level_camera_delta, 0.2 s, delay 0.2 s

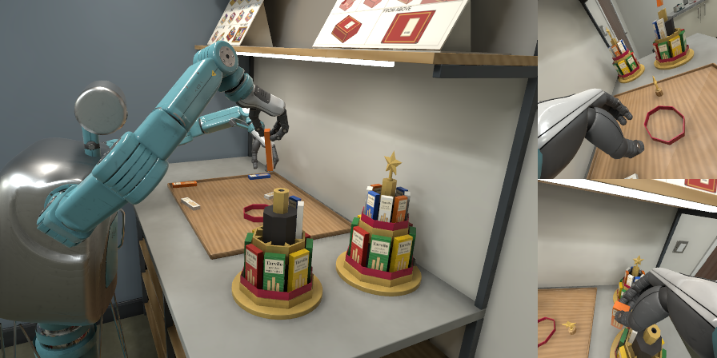R 4 191 911, 2 85 53, 100 3 -8, 10, tips 16 33 124, 21 57 125, 4 59 125. L -13 411 1357, -9 97 -21, -77 6 63, 43, tips 15 -18 124, 21 -76 126, 4 -75 125. Base. Camera 568, 1 32 95, 100 -3 0

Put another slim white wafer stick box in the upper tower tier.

R534497441501534512490t501508498i499494498m500497499 L521541543520504486501t500500500i500500500m500500500 B500500500
